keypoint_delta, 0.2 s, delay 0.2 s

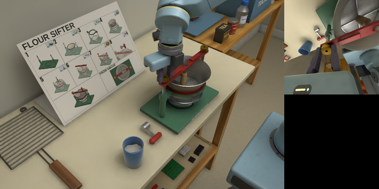R 78 495 618, 0 100 -1, 83 0 56, 25. Camera 1509, 0 68 73, 100 0 0

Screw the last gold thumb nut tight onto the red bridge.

R502500490517500530481500470
